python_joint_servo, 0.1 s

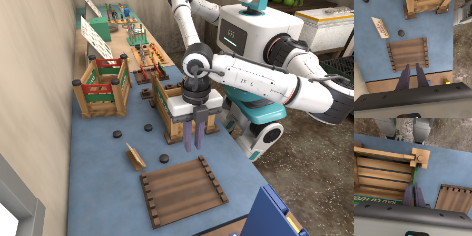R joints 117 -14 -115 86 -58 64 85, 353 123 112, 0 0 -100, -2 100 0, 6. L joints 103 64 -87 94 96 -104 -58, 459 382 215, 0 1 -100, -100 -2 0, 20. Torso joints 341. Base. Camera 632 771 667, -24 -73 -64, -95 31 -1
right.servo_j([2.050, -0.246, -2.006, 1.498, -1.010, 1.117, 1.482])
right.gripper.move(0.006)
left.servo_j([1.798, 1.122, -1.527, 1.643, 1.682, -1.811, -1.019])
left.gripper.move(0.020)
torso.move(0.341)
base.move(0.000, 0.000, 0.000)

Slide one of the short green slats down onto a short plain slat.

right.servo_j([2.035, -0.253, -2.023, 1.502, -1.025, 1.093, 1.490])
right.gripper.move(0.000)
